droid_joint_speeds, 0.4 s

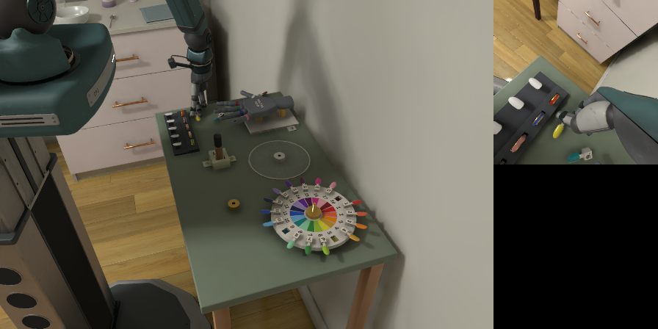R joints -63 76 78 26 -36, 286 435 813, 10 -59 -80, -14 79 -60, 0, tips 45 45 120, 20 47 122, 5 34 82. Torso joints 824. Base. Camera 393 -664 1517, 2 77 -64, 100 -4 -2

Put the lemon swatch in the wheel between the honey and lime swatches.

[0.00, 0.00, 0.00, 0.00, 0.00, 1.00, -0.003, 0.009, -0.003, 0.000, 0.000, 0.000, 0.000, 0.000, 0.000, 0.000, 0.000, 0.000, 0.000]
